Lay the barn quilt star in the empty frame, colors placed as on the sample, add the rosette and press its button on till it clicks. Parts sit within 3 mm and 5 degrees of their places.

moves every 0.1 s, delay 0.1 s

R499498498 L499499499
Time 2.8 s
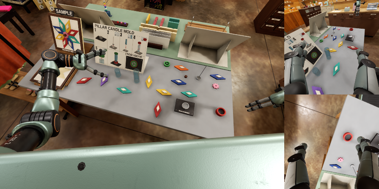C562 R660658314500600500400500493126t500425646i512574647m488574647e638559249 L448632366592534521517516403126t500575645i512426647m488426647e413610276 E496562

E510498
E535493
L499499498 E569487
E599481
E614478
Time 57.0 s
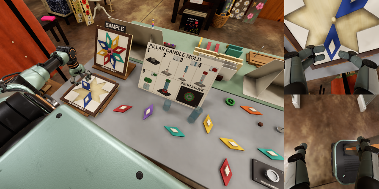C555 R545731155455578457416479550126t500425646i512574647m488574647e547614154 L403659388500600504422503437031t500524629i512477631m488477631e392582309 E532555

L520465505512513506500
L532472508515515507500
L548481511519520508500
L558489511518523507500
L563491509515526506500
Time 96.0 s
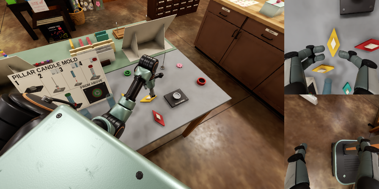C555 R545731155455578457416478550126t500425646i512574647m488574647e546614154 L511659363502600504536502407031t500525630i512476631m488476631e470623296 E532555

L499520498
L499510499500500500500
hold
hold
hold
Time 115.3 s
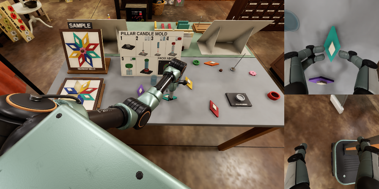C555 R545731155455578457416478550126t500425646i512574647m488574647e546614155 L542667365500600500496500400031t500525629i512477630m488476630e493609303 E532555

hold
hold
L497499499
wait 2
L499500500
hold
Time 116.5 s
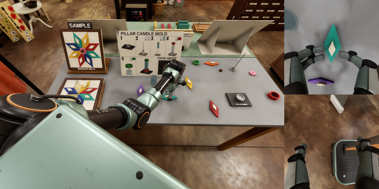C555 R545731155455578457416478550126t500425646i512574647m488574647e546614155 L541670365500600500496500400031t500525629i512477630m488476630e492609303 E532555

L499510499
L499507500
hold
hold
hold
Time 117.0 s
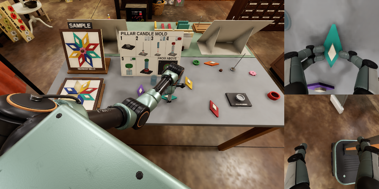C555 R545731155455578457416478550126t500425646i512574647m488574647e546614155 L541674365500600500496500400031t500525629i512477630m488476630e492609303 E532555

Lt500494500i500504500m500504500
L499500499
Li500504500m500504500
Li500504501m500504501
Lt500498501i500504501m500504501
Li500504500m500505500
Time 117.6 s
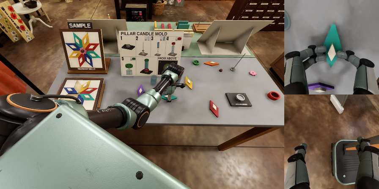C555 R545731155455578457416478550126t500425646i512574647m488574647e546614155 L541674365500600500496500400021t500519629i512482630m488481630e492609303 E532555

Lt500502500i500505500m500505500
Li500505500m500505500
Li500505500m500505500
Li500505500m500505500
Li500505500m500505500
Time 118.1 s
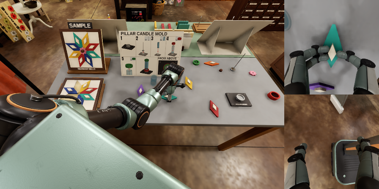C555 R545731155455578457416478550126t500425646i512574647m488574647e546614155 L541674365500600500496500400015t500520629i512488630m488488630e492609303 E532555

Li500499500m500505500
Lt500496499i500500499m500500499
Lt500493498i500502499m500501499
Lt500491497i500505498m500503498
Lm500504498
L499499500t500492497i500506497m500506497
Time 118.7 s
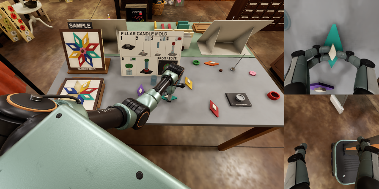C555 R545731155455578457416478550126t500425646i512574647m488574647e546614155 L541674365500600500496500400012t500519629i512489630m488490630e492609303 E532555

L499496500
L499490500t500493497
L499479500
L496469501501502498500
L489463503504504496500
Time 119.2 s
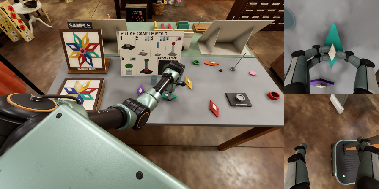C555 R545731155455578457416478550126t500425646i512574647m488574647e546614154 L540666365501600501495501400012t500518629i512489631m488490631e491610302 E532555

L478466507508506494500
L465475511512507492500
L453486516516508492500
L445494519518509493500
L440498521517510496500
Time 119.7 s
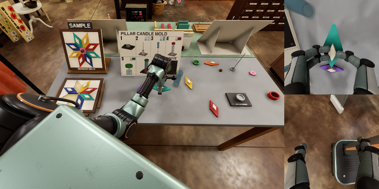C555 R545731155455578457416478550126t500425646i512574647m488574647e546614155 L522655373515596523483525405012t500518629i512489631m488490631e473622295 E532555

L437500521513511502500
L438500520508512506500
L438499519504513509500
L437499518503513510500
L437499516503513510500
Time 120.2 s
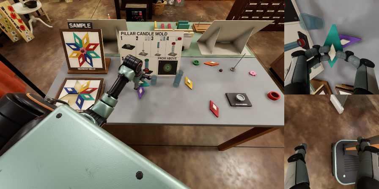C555 R545731155455578457416478550126t500425646i512574647m488574647e546614155 L491655383512594533460535415012t500518629i512489631m488490631e442623300 E532555

L436500513502513510500
L434499511502513511500
L436499509501513511500
L436499507501513511500
L436499504500513510500
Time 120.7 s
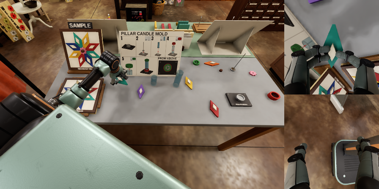C555 R545731155455578457416478550126t500425646i512574647m488574647e547614155 L457656389502594534435527429012t500518629i512489631m488490631e411608304 E532555

L436499502500513510500
L435498501499513510500
L435499499499512510500
L437499497496512509500
L440499496490511505500
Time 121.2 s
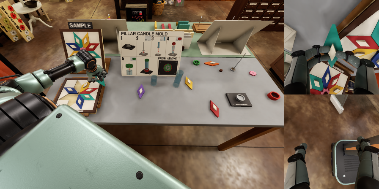C555 R546731155455578457416478550126t500425646i512574647m488574647e547614155 L424656389493594532417513445012t500518629i512489631m488490631e388577306 E532555

L444497498484510501500
L449496499481508498500
L457497498480507495500
L463499496481507493500
L468503496484506493500t500494498i500507496
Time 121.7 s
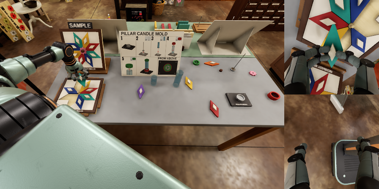C555 R545731155455578457416478550126t500425646i512574647m488574647e547614155 L398655388502600503410502456011t500518629i512489631m488490631e390576310 E532555

L474509496488505495500
L482516496491504496500
L491520497495503498500
L498519498498502500500
L500514499499502501500
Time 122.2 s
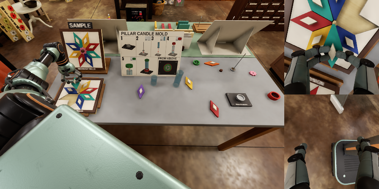C555 R545731155455578457416479550126t500425646i512574647m488574647e547614154 L390663386509599488408504462011t500518629i512489631m488490631e402587317 E532555

L500507499
hold
hold
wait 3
L502498500
hold
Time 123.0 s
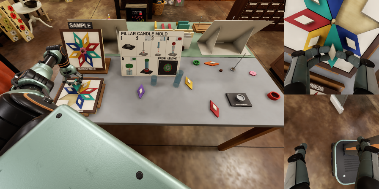C555 R545731155455578457416479550126t500425646i512574647m488574647e547614155 L390665386508599488407503463011t500518629i512489631m488490631e404588318 E532555

hold
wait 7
L501500498500501499500
L501502498
L501504499500501499500
L500504499
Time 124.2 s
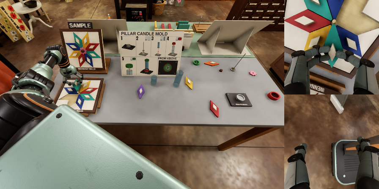C555 R545731155455578457416479550126t500425646i512574647m488574647e547614155 L390666386509599488407504463011t500518629i512489631m488490631e405588319 E532555

L500504500
L500504500501500501500
L500503500503500501500
L500502500504500502500
L499502500506500503500
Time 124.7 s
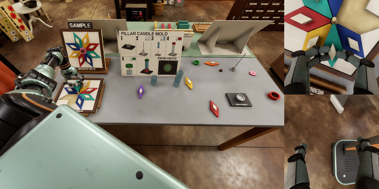C555 R545731155455578457416478550126t500425646i512574647m488574647e547614154 L390669386508599490407504464011t500518629i512489631m488490631e404589317 E532555

L500504499507500503500
L500504498507500503500
L501503498506500502500i500508495
L501502499
hold
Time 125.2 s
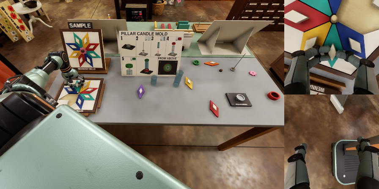C555 R545731155455578457416478550126t500425646i512574647m488574647e547614155 L390671386503600501407504464011t500518629i512489631m488490631e397588311 E532555

hold
Lt500495498i500507496
Lt500498499i500503498m500503498
Lt500501500i500499500m500499500
Lt500502500i500498500m500498500
Lt500503500i500497500m500497500
Lt500504500i500496500m500496500
Lt500505501i500493500m500492500
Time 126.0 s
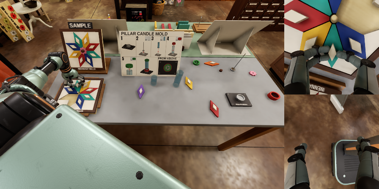C555 R545731155455578457416478550126t500425646i512574647m488574647e547614155 L390671387504600501407504464016t500520629i512487631m488488631e397588311 E532555

L500499499
Lt500504501i500494500
Li500495501
Lt500502501i500496501
Lt500501501i500496501
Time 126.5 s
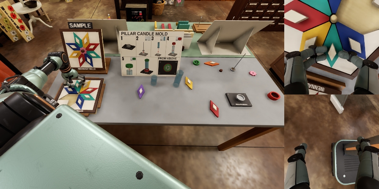C555 R545731155455578457416478550126t500425646i512574647m488574647e547614155 L390671386504600501407504464027t500525629i512481630m488480631e397588311 E532555

L501499500t500500501
L501497500
L501494499t500502501i500496501m500497500
L500489499t500503500i500498500m500496500
L501483499t500500499
L504475501502500501500
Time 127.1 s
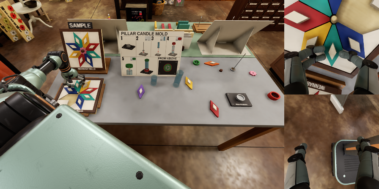C555 R545731155455578457416479550126t500425646i512574647m488574647e547614154 L390668386504600501407504464033t500527630i512476631m488478631e395585310 E532555

L510468502504500502500t500498500
L523469506508500504500
L539477508512499506500t500499500
L551487509516499506500
L557493508520500506500
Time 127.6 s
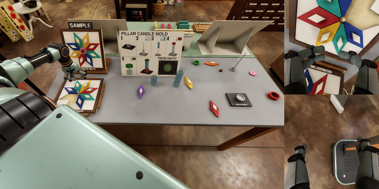C555 R546731155455578457416479550126t500425646i512574647m488574647e547614155 L401655390496599514407502464031t500525630i512476631m488477631e387569309 E532555

L559497505520500504500
L562498500519500501500
L562497492515500498500
L558495481508500496500
L552495468501500495500
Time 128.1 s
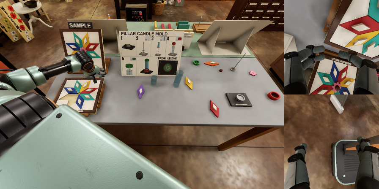C555 R545731155455578457416479550126t500425646i512574647m488574647e547614155 L431654390493590543407509466031t500525629i512476631m488476631e389583303 E532555

L544496456497501494500
L534497447496501495500
L526497443497500496500
L520497444497500497500
L516498448
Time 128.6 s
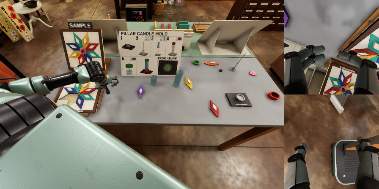C555 R545731155455578457416478550126t500425646i512574647m488574647e547614155 L451652365501591540408516465031t500525629i512476631m488476631e385577301 E532555

L511499458
L508499470
L504499482
L502499492
hold
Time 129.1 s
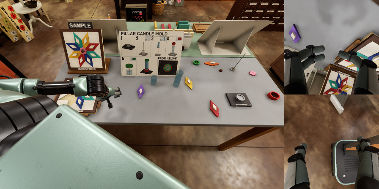C555 R545731155455578457416478550126t500425646i512574647m488574647e547614155 L455651349501592539408516465031t500525629i512476631m488476631e383574300 E532555

hold
hold
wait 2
L500500500
hold
L501500500
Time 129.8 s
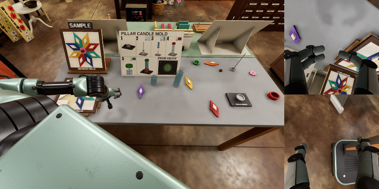C555 R545731155455578457416478550126t500425646i512574647m488574647e547614155 L455652349501592539408516465031t500525629i512476631m488476631e383574300 E532555

hold
hold
hold
B503496498
B508490494
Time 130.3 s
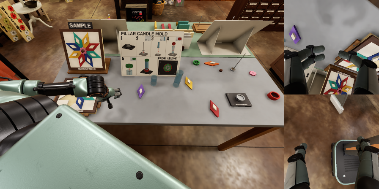C555 R545731155455578457416478550126t500425646i512574647m488574647e547614155 L455652349502592539408516465031t500525629i512476631m488476631e384576300 E532555

B515481490
B521474486
B527467482
B532461478
B536455475
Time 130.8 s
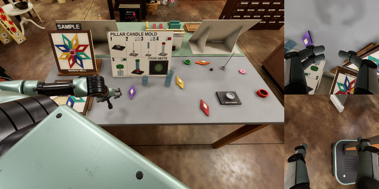C555 R546731155455578457416479550126t500425646i512574647m488574647e550614155 L456652349502592539408516465031t500525629i512476631m488476631e388576301 E532555

B539450472
B541446470
B543444469
B545442468
B544443469
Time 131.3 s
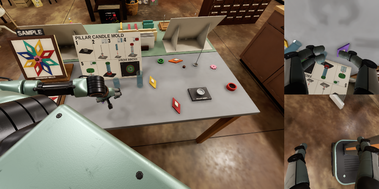C555 R546731155455578457416479550126t500425646i512574647m488574647e550614155 L456652349502592539408516465031t500525629i512476631m488476631e388576301 E532555

B544443469
B543445470
B540449472
B537453474
B533457476
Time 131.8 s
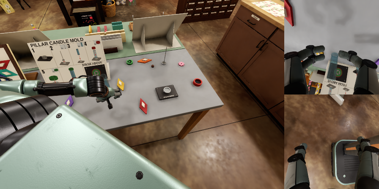C555 R545731155455578457416478550126t500425646i512574647m488574647e548614154 L455652349501592539408516465031t500525629i512476631m488476631e386576300 E532555

B528464479
B524470483
B518478488
B512485492
B505493496
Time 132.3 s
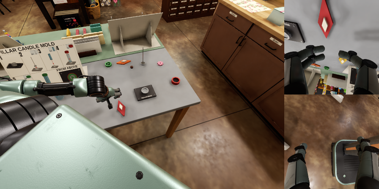C555 R545731155455578457416478550126t500425646i512574647m488574647e546614155 L455652349501592539408516465031t500525629i512476631m488476631e383576299 E532555

L497500499
hold
hold
hold
hold
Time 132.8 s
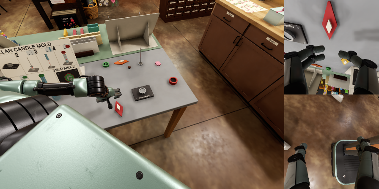C555 R546731155455578457416479550126t500425646i512574647m488574647e547614155 L456652349502592539408516465031t500525629i512476631m488476631e384576299 E532555

hold
hold
hold
L501500499
L504500498
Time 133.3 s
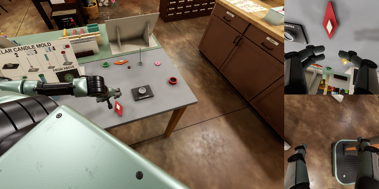C555 R545731155455578457416478550126t500425646i512574647m488574647e547614155 L455652349502592539408516465031t500525629i512476631m488476631e384577299 E532555

L506501497499500500500
L509502496497500500500
L512506494490499501500
L514510494482499501500
L513517496477500501500
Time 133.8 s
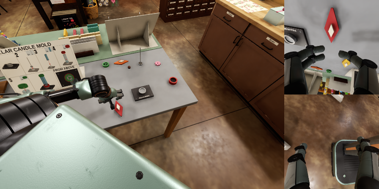C555 R545731156455578457416478550126t500425646i512574647m488574647e547614155 L460654347501596530408512463031t500525629i512476631m488476631e393599290 E532555

L510523498476501501500
L506525498482501501500
L503523499491500500500
L500516499497499500500
L499508499
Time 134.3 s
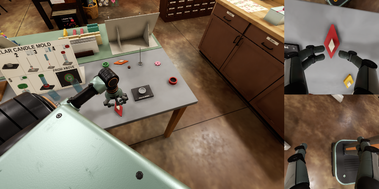C555 R545731155455578457416478550126t500425646i512574647m488574647e546614154 L463666345500600500407500462031t500525629i512476631m488476631e408614288 E532555

hold
hold
hold
L500506501
L500512500
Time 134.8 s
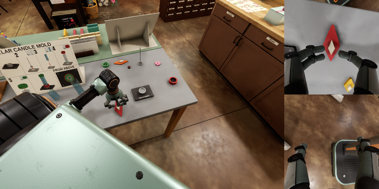C555 R545731155455578457416478550126t500425646i512574647m488574647e546614155 L463668345500600500408500462031t500525629i512476631m488476631e409615287 E532555

L501515499500499500500
L500513499
L500510500
L500506500
L500503500
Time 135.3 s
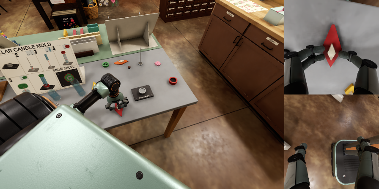C555 R545731155455578457416478550126t500425646i512574647m488574647e546614155 L463674345500600500408500461031t500525629i512477630m488477630e412617285 E532555

hold
hold
Lt500496500i500504500m500504500
Lt500495500i500505500m500505500
hold
Lt500497500i500504500m500505500
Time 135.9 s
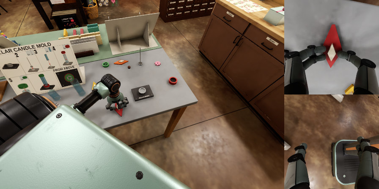C555 R545731155455578457416478550126t500425646i512574647m488574647e546614155 L463674346500600500408500461023t500521629i512481630m488481630e412617285 E532555

Lt500498500i500504500m500504500
Lt500498500i500504500m500504500
Lt500497501i500504501m500504501
Lt500496501i500504501m500504501
Li500504500m500504500
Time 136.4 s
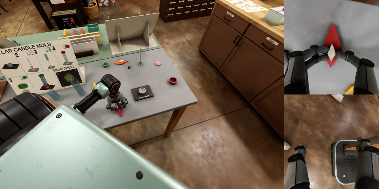C555 R545731155455578457416478550126t500425646i512574647m488574647e546614155 L463674346500600500408500461014t500518630i512486631m488486631e412617285 E532555

Lt500502500i500505500m500505500
Lt500499499i500501499m500501499
Lt500497498i500502499m500502499
Lt500493497i500503498m500503498
Lt500493497m500504498
Lt500493497i500505498m500505498
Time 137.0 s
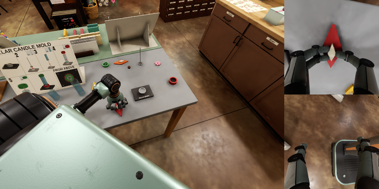C555 R545731155455578457416478550126t500425646i512574647m488574647e547614155 L463674346500600500408500461012t500517629i512487630m488488630e412618285 E532555

L500497500
L500494500
L500489500
L500484500500499500500
L500476499504493499500
L500470500508485498500
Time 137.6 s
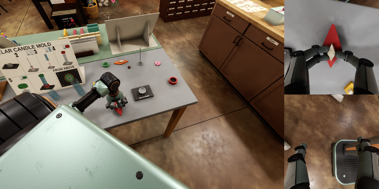C555 R545731155455578457416478550126t500425646i512574647m488574647e546614155 L463669346500600501409501459012t500516629i512487631m488488631e408614287 E532555

L499469501515478496500
L498470503521474494500
L497476506521475492500
L498482510518479491500
L498487513512484493500
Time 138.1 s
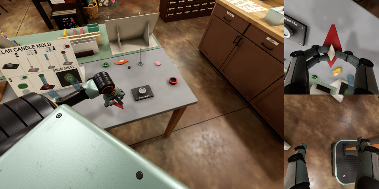C555 R545731155455578457416478550126t500425646i512574647m488574647e547614155 L462654349503595531432525431012t500516629i512487631m488488631e392599288 E532555

L498491513505489495500
L499495509502493497500
hold
hold
hold
